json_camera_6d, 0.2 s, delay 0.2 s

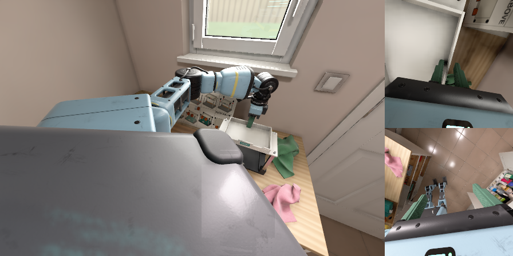R 347 277 -120, 0 74 67, 31 64 -70, 110. L 290 -23 650, -1 75 67, 43 -60 67, 24. Base. Head 72 42. Camera 584, 0 -75 -67
{"right": {"position": [0.347, 0.277, -0.120], "rotation": [0.950, -0.211, 0.229, 0.312, 0.638, -0.704], "gripper": 0.110}, "left": {"position": [0.290, -0.023, 0.650], "rotation": [-0.903, -0.291, 0.317, 0.431, -0.600, 0.674], "gripper": 0.024}, "base": [0.000, 0.000, 0.000], "head": [1.254, 0.729]}

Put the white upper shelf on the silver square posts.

{"right": {"position": [0.347, 0.276, -0.120], "rotation": [0.950, -0.212, 0.229, 0.312, 0.637, -0.705], "gripper": 0.110}, "left": {"position": [0.279, -0.052, 0.628], "rotation": [-0.915, -0.272, 0.297, 0.403, -0.603, 0.689], "gripper": 0.025}, "base": [0.000, 0.000, 0.000], "head": [1.254, 0.729]}
